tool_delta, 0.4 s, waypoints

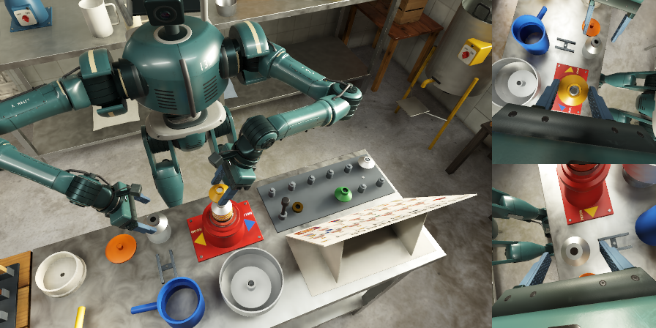R -273 806 428, 47 87 17, 34 0 -94, 92. L -63 694 439, -46 87 -17, -35 0 94, 54. Base. Camera 926, 0 80 60, 100 -1 0

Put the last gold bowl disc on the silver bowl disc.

R500500500 L485501523500500500491 B500500500
